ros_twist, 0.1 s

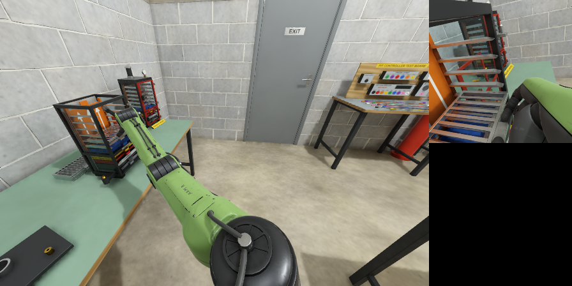R 782 -477 945, 66 19 -72, 28 -96 0, 14, tips 17 26 107, 18 66 108, 7 44 66, -10 38 58. Base. Head -65 31. Camera 88 -82 1277, 36 -78 -52, -91 -42 0

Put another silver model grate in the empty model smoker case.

twist: {linear: {x: 0.051, y: 0.024, z: 0.000}, angular: {x: 0.06, y: -0.21, z: 0.01}}
gripper: {position: 0.000}
thumb: {thumb_x: 0.000, thumb_y: 0.000, thumb_z: 0.000}
index: {index_x: 0.000, index_y: 0.000, index_z: 0.000}
middle: {middle_x: 0.000, middle_y: 0.000, middle_z: 0.000}
ring: {ring_x: 0.000, ring_y: 0.000, ring_z: 0.000}
cmd_vel: {linear: {x: 0.000, y: 0.000}, angular: {z: 0.00}}
head: {pan: 0.00, tilt: 0.00}
